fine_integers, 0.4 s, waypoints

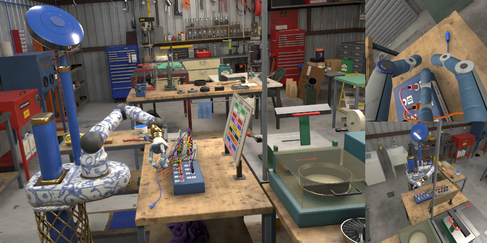R 407 -159 1051, 4 -82 -56, -38 51 -77, 18, tips 0 -17 147, 15 9 147, -15 9 147. Base. Camera 471 -1662 1685, 3 96 -27, 100 -6 -7
40673,-15896,105131,5510,-25991,13840,1829,0,-1662,14674,1507,880,14713,-1512,852,14684,0,0,0

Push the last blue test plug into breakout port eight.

38802,-20156,100849,-2444,-26678,12599,1819,0,-1645,14634,1510,954,14651,-1527,890,14671,2,0,0
